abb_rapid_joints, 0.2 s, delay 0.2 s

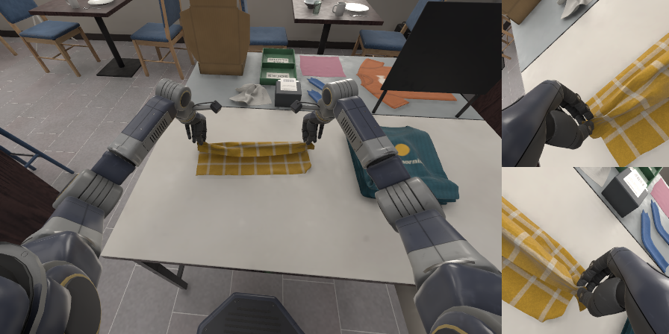R joints 15 64 -47 50 38 -79 10, 658 -151 893, -24 -5 -97, 95 18 -25, 0, tips 15 44 121, 21 56 125, 4 57 124, -13 53 122, -28 55 109. L joints 31 62 -59 63 42 -80 21, 627 232 890, -25 0 -97, -97 -2 25, 0, tips 16 -44 122, 20 -58 125, 4 -57 125, -12 -53 122, -27 -55 109. Torso joints 576. Base. Head 5 52. Camera 110 7 1430, 61 5 -79, 9 -100 0
T_ROB_R: MoveAbsJ [14.6,63.8,-46.6,50.5,37.9,-78.7,9.5], vmax, fine, tool0;
T_ROB_R: g_MoveTo 0.0;
T_ROB_R: Set_thumb [15.2,43.9,121.3];
T_ROB_R: Set_index [21.0,56.3,124.5];
T_ROB_R: Set_middle [3.5,56.7,124.3];
T_ROB_R: Set_ring [-12.5,52.7,121.6];
T_ROB_R: Set_little [-28.1,54.8,109.5];
T_ROB_L: MoveAbsJ [30.9,62.5,-58.6,63.0,42.3,-80.4,20.6], vmax, fine, tool0;
T_ROB_L: g_MoveTo 0.0;
T_ROB_L: Set_thumb [15.8,-43.7,121.9];
T_ROB_L: Set_index [20.5,-58.2,125.3];
T_ROB_L: Set_middle [4.1,-57.4,124.6];
T_ROB_L: Set_ring [-12.4,-53.2,121.7];
T_ROB_L: Set_little [-27.5,-55.4,109.4];
Set_torso [575.5];
Set_base [0.0,0.0,0.0];
Set_head [5.0,51.9];

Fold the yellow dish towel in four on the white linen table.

T_ROB_R: MoveAbsJ [11.4,67.4,-44.9,43.3,37.7,-72.2,7.5], vmax, fine, tool0;
T_ROB_R: g_MoveTo 0.2;
T_ROB_R: Set_thumb [17.4,55.7,116.3];
T_ROB_R: Set_index [20.3,46.3,120.5];
T_ROB_R: Set_middle [3.9,52.7,122.4];
T_ROB_R: Set_ring [-12.6,52.6,121.7];
T_ROB_R: Set_little [-28.0,54.7,109.5];
T_ROB_L: MoveAbsJ [29.1,64.3,-56.9,59.1,41.5,-75.6,19.2], vmax, fine, tool0;
T_ROB_L: Set_thumb [16.8,-56.8,115.7];
T_ROB_L: Set_index [20.4,-47.7,121.8];
T_ROB_L: Set_middle [4.4,-53.2,122.8];
T_ROB_L: Set_ring [-12.4,-53.8,121.7];
T_ROB_L: Set_little [-27.4,-55.4,109.5];
